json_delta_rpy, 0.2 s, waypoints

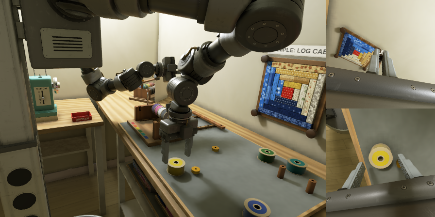R 308 -326 873, 0 0 -100, 100 1 0, 76. L 580 -10 1091, 97 -25 0, 9 33 94, 9. Base. Camera -32 -771 1206, 51 80 -31, 85 -52 4

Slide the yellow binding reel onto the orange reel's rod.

{"right": {"position": {"x": 0.9, "y": 0.5, "z": -25.2}}, "left": {"position": {"x": 0.1, "y": 0.1, "z": 0.2}, "rotation": {"roll": -0.2, "pitch": 0.0, "yaw": 0.0}, "grip": 0.00}}
